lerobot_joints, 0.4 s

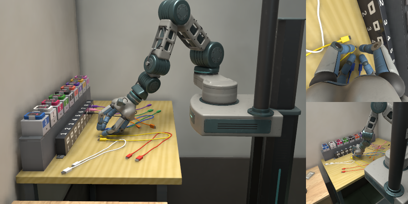R joints 77 -119 40 125 21 -25 108, 517 64 26, 68 17 -71, 38 -91 14, 24, tips 0 -22 158, 22 0 157, 0 22 157, -19 0 156. Torso joints 589. Base. Camera 267 1257 479, 5 -96 -27, -100 -5 0
{"j1.pos": 77.1, "j2.pos": -118.9, "j3.pos": 40.4, "j4.pos": 125.4, "j5.pos": 21.0, "j6.pos": -25.3, "j7.pos": 108.0, "grip.pos": 15, "thumb_x.pos": 0.0, "thumb_y.pos": -21.7, "thumb_z.pos": 157.6, "index_x.pos": 21.7, "index_y.pos": 0.0, "index_z.pos": 157.3, "middle_x.pos": 0.0, "middle_y.pos": 21.7, "middle_z.pos": 157.3, "ring_x.pos": -18.7, "ring_y.pos": 0.0, "ring_z.pos": 156.4, "t1.pos": 588.8, "forward.pos": 0.0, "left.pos": 0.0, "turn_left.pos": 0.0}

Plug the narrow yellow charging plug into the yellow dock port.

{"j1.pos": 77.0, "j2.pos": -118.9, "j3.pos": 41.0, "j4.pos": 125.2, "j5.pos": 21.1, "j6.pos": -25.7, "j7.pos": 108.2, "grip.pos": 9, "thumb_x.pos": 0.0, "thumb_y.pos": -16.7, "thumb_z.pos": 157.6, "index_x.pos": 16.7, "index_y.pos": 0.0, "index_z.pos": 157.3, "middle_x.pos": 0.0, "middle_y.pos": 16.7, "middle_z.pos": 157.3, "ring_x.pos": -15.6, "ring_y.pos": 0.0, "ring_z.pos": 157.6, "t1.pos": 588.7, "forward.pos": 0.0, "left.pos": 0.0, "turn_left.pos": 0.0}
